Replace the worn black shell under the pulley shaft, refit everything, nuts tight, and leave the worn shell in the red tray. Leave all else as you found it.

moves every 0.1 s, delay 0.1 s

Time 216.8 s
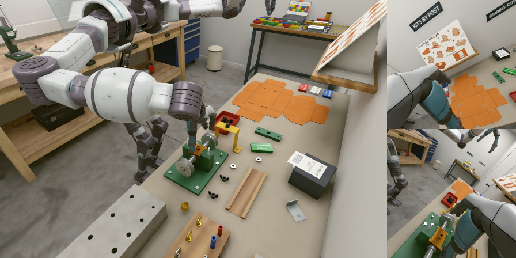C538 R508624398505600504546494589109t522491653i534620657m509621655e389571396 L572547539500600499409501541119t522514652i530370654m506370654e556561643

R539499522499502501500t500509500i500495499m500489500
R546501527t500509500i500493500m500489500
R552500529499502501500t500510500i500491500m500489500
R554501531t500509500i500490500m500489500e548501504
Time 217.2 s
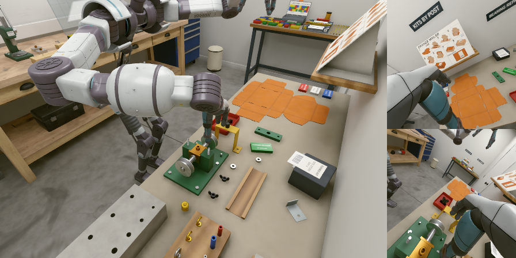C538 R523623407504600503547496588086t522504654i533613655m509608655e402572396 L572547539500600499409501541119t522514652i530370654m506370654e556561643

R555500532500502500500t500509500i500490500m500495500
R555500532499503500500t500509500i500490500m500495500
R555500531499503501500t500509500i500496500m500497500
R554502531499502501500t500502500i500496500e551500515
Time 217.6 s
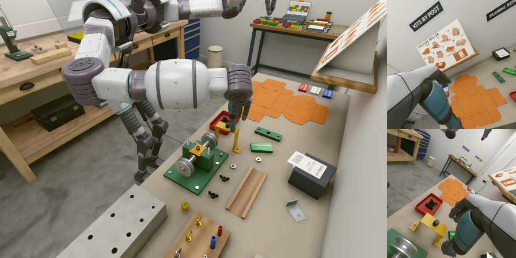C538 R546624420502600502550497586064t522515654i533600655m509599655e424573399 L572547539500600499409501541119t522514652i530370654m506370654e556561643

R550509529499502500500t500502500i500497500e547501516
R546517526499502500500t500500499i500498499m500498499e542505517
R541529523499502500500t500507499i500496499m500495499e539512518
R538536521t500501500i500499500m500499500e536515519
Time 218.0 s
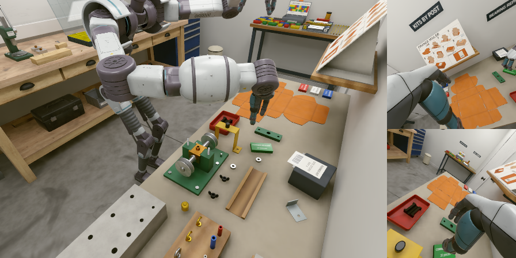C538 R567627433500600501553499585056t522519654i533596655m509596655e445574406 L573547539500600499409501541119t522514652i530370654m506370654e556561643

R533537518499501500500t500504500i500497500m500499500
R528534516499502500500t500498500i500501500m500503500
R522527513m500502500
R518521510
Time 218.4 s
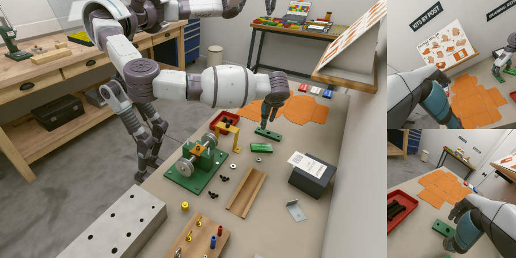C538 R581642441499600501555500584051t522523653i533594654m509594654e460580414 L573547539500600499409501541119t522514652i530370654m506370654e556561643

R512514506
R507510504
R503504501
hold
